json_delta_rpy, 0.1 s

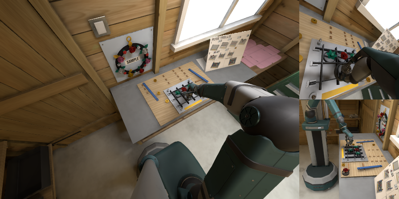R 408 434 924, -4 -7 -100, 63 77 -8, 23, tips 15 21 124, 15 73 125, 6 45 63. Base. Head 63 63. Camera -31 230 1585, 21 41 -89, 89 -45 0

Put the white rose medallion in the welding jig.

{"arm": {"position": {"x": 21.8, "y": 3.6, "z": -0.2}, "rotation": {"roll": -0.3, "pitch": 0.3, "yaw": -1.3}, "grip": 0.08}}
